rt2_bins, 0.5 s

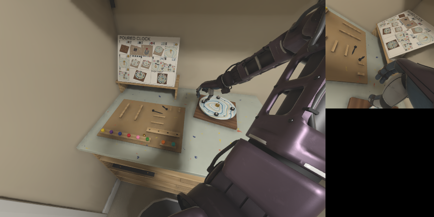R 380 -479 175, 8 1 -100, 98 19 8, 32, tips 13 17 104, 20 62 105, 5 62 105, -8 34 55, -18 33 50. Base. Head -34 44. Camera 118 -49 531, 60 -40 -69, -56 -83 0

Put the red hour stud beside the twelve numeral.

0 113 160 118 128 128 128 153 128 128 128 128 128 128 128 128 128 128 128 128 128 128 128 128 128 128 128 128
